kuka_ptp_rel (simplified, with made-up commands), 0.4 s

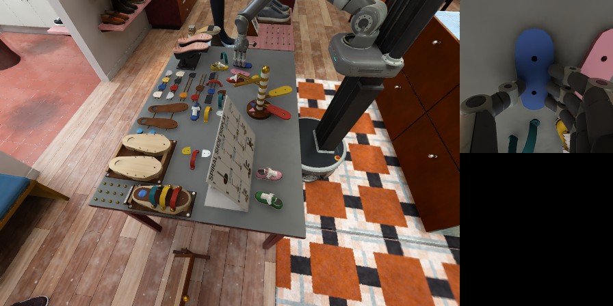R joints 36 66 17 73 -37 51 -104, 657 -287 31, 1 -1 -100, 19 98 -1, 32, tips 0 -29 175, 30 27 178, 0 26 177, -30 26 178. Torso joints 826. Base. Camera 616 1067 858, 6 -54 -84, -100 -8 -1

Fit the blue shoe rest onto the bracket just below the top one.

PTP_REL {A1 0.11, A2 -0.89, A3 0.09, A4 0.53, A5 0.12, A6 0.45, A7 0.01}
GRIP(16.8)
SET_thumb({thumb_x 0.0, thumb_y 4.6, thumb_z -1.3})
SET_index({index_x 0.0, index_y -2.2, index_z -0.5})
SET_middle({middle_x 0.0, middle_y -2.5, middle_z -0.5})
SET_ring({ring_x 0.0, ring_y -2.1, ring_z -0.8})
